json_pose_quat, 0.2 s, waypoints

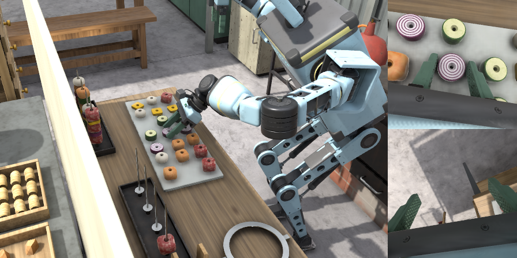R 363 -231 237, 0 0 -100, 0 100 0, 110. L 620 161 30, 71 3 -71, 4 -100 0, 47. Base. Camera 771 1260 848, -17 -79 -59, -98 20 2
{"right": {"position": [0.363, -0.231, 0.237], "rotation": [0.000, 0.000, -1.000, 0.000], "gripper": 0.110}, "left": {"position": [0.620, 0.161, 0.030], "rotation": [0.007, -0.924, -0.020, -0.383], "gripper": 0.047}, "base": [0.000, 0.000, 0.000]}

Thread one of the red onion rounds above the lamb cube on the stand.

{"right": {"position": [0.363, -0.231, 0.236]}, "left": {"position": [0.620, 0.161, 0.031], "gripper": 0.044}}
